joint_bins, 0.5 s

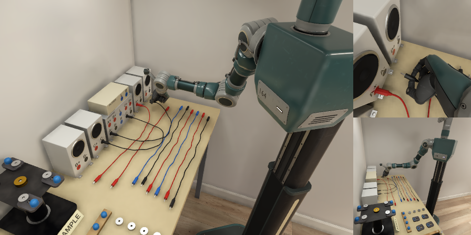R joints -10 28 38 78 2 -70 106, 300 -652 40, 45 -8 -89, -62 -74 -25, 2, tips 17 34 106, 18 58 108, 6 45 64, -10 43 57, -22 42 51. Torso joints 876. Base. Camera 475 440 776, -22 -77 -60, -97 25 4

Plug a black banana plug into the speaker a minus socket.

142 137 121 104 136 143 114 0 128 129 127 128 126 127 128 128 127 128 128 128 128 128 127 128 128 128 128
